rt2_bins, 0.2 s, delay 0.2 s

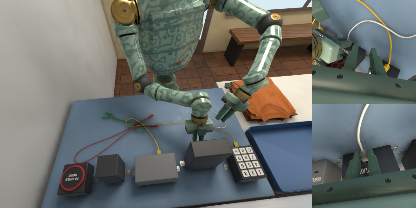R 578 -128 47, 46 -17 -87, 35 94 0, 16. L 540 13 114, 12 -59 -80, 41 76 -50, 26. Base. Camera 732 -401 709, -54 24 -80, 43 90 -2

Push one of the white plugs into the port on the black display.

0 133 127 128 128 128 128 255 128 128 128 128 128 128 195 128 128 128
